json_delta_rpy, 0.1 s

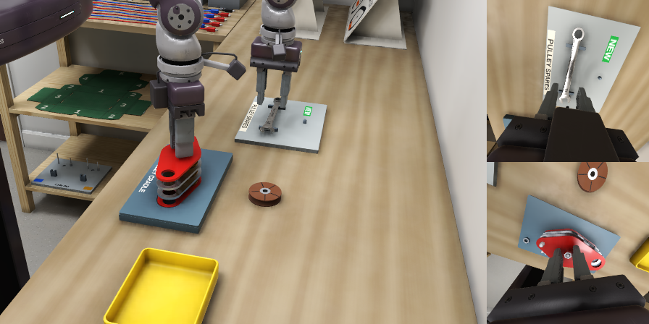R 404 -12 87, -1 0 -100, 64 -77 0, 22. L 482 271 67, -1 0 -100, 99 10 -1, 38. Base. Camera 725 -704 517, -25 82 -52, 95 32 4

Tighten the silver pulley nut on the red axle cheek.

{"right": {"position": {"x": -0.3, "y": 0.0, "z": 0.0}, "rotation": {"roll": 0.0, "pitch": 0.0, "yaw": 2.3}, "grip": 0.29}}
